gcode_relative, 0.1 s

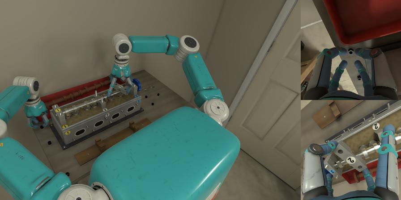R 453 -127 192, 0 0 -100, 97 25 0, 74, tips 0 -44 123, 83 0 119, 0 44 123, -79 0 120. L 595 216 35, 0 0 -100, 45 -89 0, 29, tips 0 21 123, 21 0 123, 0 -21 123, -21 0 123. Base. Camera -132 300 732, 52 -57 -64, -66 -74 12

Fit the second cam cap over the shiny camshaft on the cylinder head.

T1 G91 G1 X11.4 Y23.4 Z3.4 A0.1 B0.0 C-3.8 S59.5
